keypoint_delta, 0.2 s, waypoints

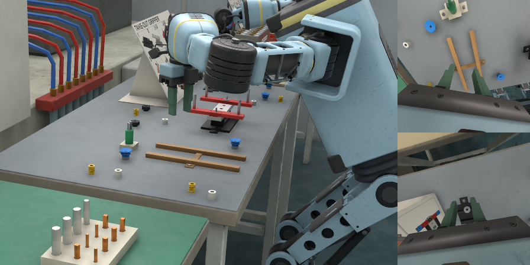R 111 526 2282, 0 100 0, 97 0 -26, 31. L -22 448 1484, 1 100 0, 70 -1 72, 42. Base. Camera 581, 2 32 95, 100 -6 0

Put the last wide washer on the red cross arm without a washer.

R500501502500500496500500496 B500500500
